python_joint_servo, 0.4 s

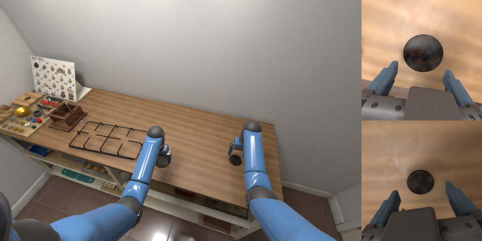R joints 5 30 66 0 -96 0, 610 -265 62, 0 0 -100, -10 -99 0, 94. L joints -6 17 84 0 -101 0, 540 167 54, 0 0 -100, -11 -99 0, 94. Torso joints 774. Base. Head 6 47. Camera 110 7 849, 67 7 -74, 11 -99 0
right.servo_j([0.093, 0.519, 1.151, 0.001, -1.669, 0.007])
right.gripper.move(0.094)
left.servo_j([-0.104, 0.304, 1.461, -0.001, -1.767, -0.004])
left.gripper.move(0.094)
torso.move(0.774)
base.move(0.000, 0.000, 0.000)
head.move(0.107, 0.826)

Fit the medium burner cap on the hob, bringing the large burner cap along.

right.servo_j([0.087, 0.515, 1.049, 0.002, -1.561, 0.013])
left.servo_j([-0.106, 0.275, 1.380, -0.001, -1.657, -0.002])
